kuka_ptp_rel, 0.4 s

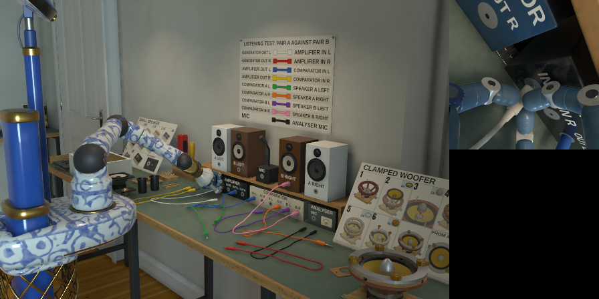R joints -52 75 -56 92 143 25 -27, 741 133 30, 79 0 -62, 30 -87 39, 8, tips 0 -13 132, 6 4 129, -13 8 132. Torso joints 527. Base. Camera -593 -1501 642, 63 75 -20, 77 -64 0

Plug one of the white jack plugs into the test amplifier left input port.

PTP_REL {A1 -7.18, A2 9.68, A3 -7.29, A4 5.21, A5 18.84, A6 6.10, A7 -3.96}
GRIP(14.6)
SET_thumb({thumb_x 0.0, thumb_y -3.0, thumb_z 0.1})
SET_index({index_x 2.2, index_y 0.6, index_z 0.1})
SET_middle({middle_x -2.0, middle_y 1.1, middle_z 0.0})
